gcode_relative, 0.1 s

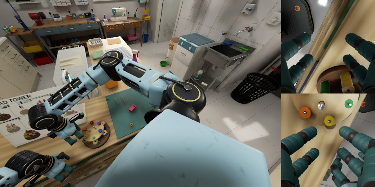R 458 -22 161, 1 0 -100, -97 26 -1, 30, tips 19 -23 131, 19 23 131, -19 22 131, -19 -22 131. L 424 108 77, -1 0 -100, 99 -14 -1, 48, tips 19 32 131, 19 -32 131, -19 -32 131, -19 32 131. Base. Head -60 51. Camera 93 -65 682, 32 -55 -77, -86 -51 0

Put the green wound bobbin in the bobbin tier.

T1 G91 G1 X3.8 Y-11.1 Z-1.6 A-0.1 B0.1 C-6.7 S29.9
T2 G91 G1 X0.0 Y0.0 Z0.0 A0.0 B0.0 C0.0 S47.9
